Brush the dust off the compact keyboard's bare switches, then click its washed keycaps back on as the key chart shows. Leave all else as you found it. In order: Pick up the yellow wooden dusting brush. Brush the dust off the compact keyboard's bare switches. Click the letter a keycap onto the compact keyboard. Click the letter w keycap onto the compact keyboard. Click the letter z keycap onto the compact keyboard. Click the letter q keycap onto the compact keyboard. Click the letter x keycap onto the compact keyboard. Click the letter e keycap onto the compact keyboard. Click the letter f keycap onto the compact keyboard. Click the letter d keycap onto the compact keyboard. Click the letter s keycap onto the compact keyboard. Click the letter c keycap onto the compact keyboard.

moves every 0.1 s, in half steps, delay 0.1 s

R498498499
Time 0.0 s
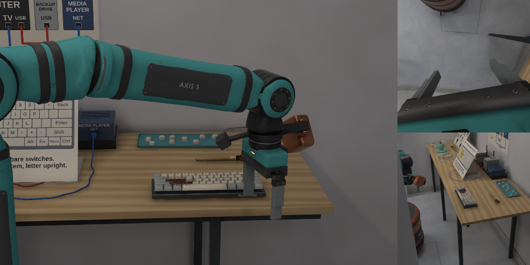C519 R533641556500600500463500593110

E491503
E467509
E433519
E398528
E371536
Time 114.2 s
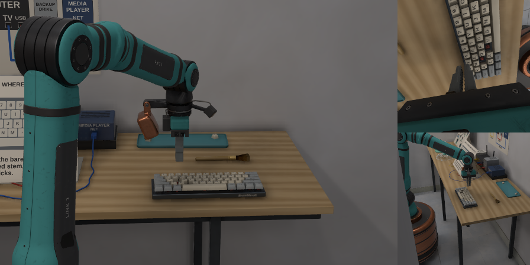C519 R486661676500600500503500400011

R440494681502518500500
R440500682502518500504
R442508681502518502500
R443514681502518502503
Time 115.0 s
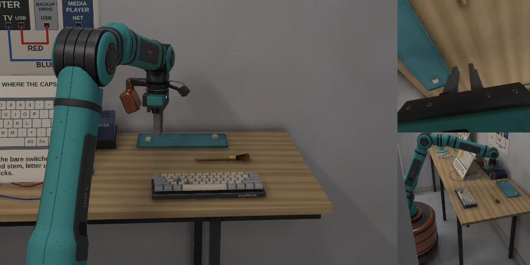C519 R469663731500600499485499401022

R457536633502510500500
R467530599502508500500
R481518559
R491508528
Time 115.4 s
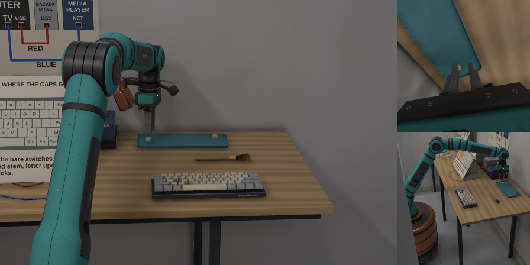C519 R462669751500600499480499402022

hold
hold
hold
hold
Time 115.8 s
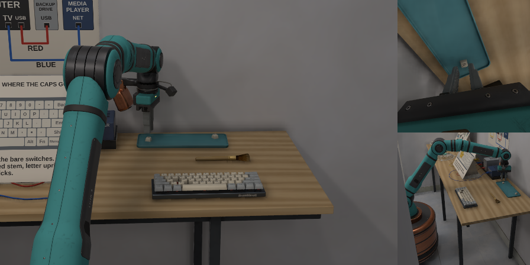C519 R461670754500600500479500402022

R500514498
R500528498
R500538498
R500538498
R500526498
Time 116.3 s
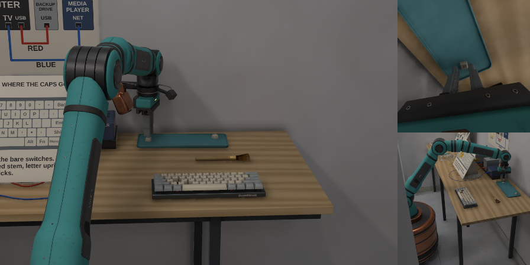C519 R461675754500600500479500402022

R500516498
hold
hold
R500498498
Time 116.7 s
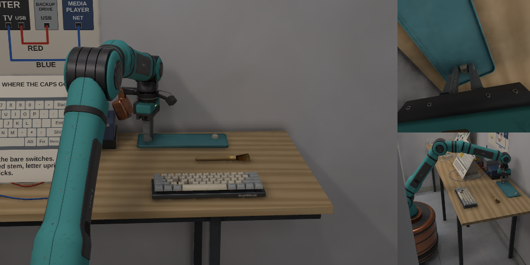C519 R461678754500600500479500402022

R500498498500502502497
R500498498500502502509
R500498498500500500497
R502496498500500500500
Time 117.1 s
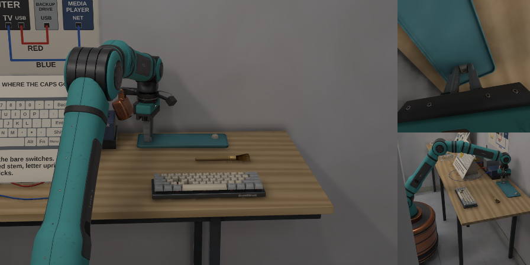C519 R461678754500600500478500402019

hold
hold
hold
R499498496
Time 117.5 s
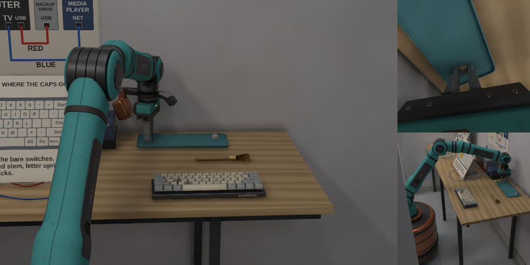C519 R461678754500600500478500402018

hold
hold
hold
R500496498500500500493
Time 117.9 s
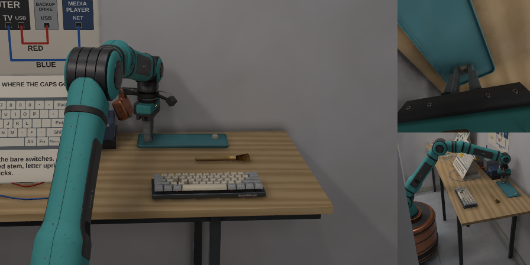C519 R461678754500600500478500402018

hold
hold
hold
R500494498
R500478498
